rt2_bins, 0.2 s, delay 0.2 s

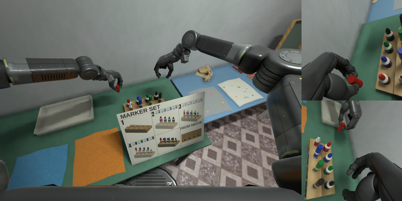R 577 -69 251, 0 0 -100, 25 97 0, 30, tips 15 24 125, 24 70 125, 6 69 125, -10 40 66, -22 39 59. L 536 194 197, 0 0 -100, -88 48 0, 11, tips 15 -35 124, 24 -62 125, 6 -61 125, -10 -43 56, -22 -42 51. Base. Head 0 52. Camera 69 1 677, 61 0 -79, 0 -100 0

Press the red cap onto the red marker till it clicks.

0 128 128 128 128 128 128 175 128 128 128 128 128 128 128 128 128 128 128 128 128 128 128 115 113 128 128 129 117 255 128 128 128 128 128 128 128 128 128 128 128 128 128 128 128 128 128 128 128 128
